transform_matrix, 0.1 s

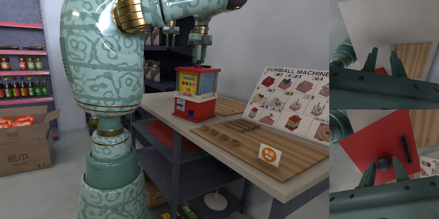R 418 -108 1106, -1 1 -100, 100 7 -1, 38. L 507 339 1187, 0 0 -100, 95 -30 0, 30. Base. Camera -174 -877 1143, 45 84 -29, 88 -47 3
right matrix: -0.073 0.997 -0.009 0.418 0.997 0.073 0.005 -0.108 0.006 -0.009 -1.000 1.106; gripper: 0.038
left matrix: 0.297 0.955 -0.002 0.507 0.955 -0.297 0.001 0.339 0.001 -0.002 -1.000 1.187; gripper: 0.030
base: 0.000 0.000 0.000

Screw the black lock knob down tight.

right matrix: -0.517 0.856 -0.011 0.418 0.856 0.517 0.000 -0.108 0.006 -0.009 -1.000 1.105
left matrix: 0.299 0.954 -0.002 0.507 0.954 -0.299 0.001 0.339 0.000 -0.002 -1.000 1.187
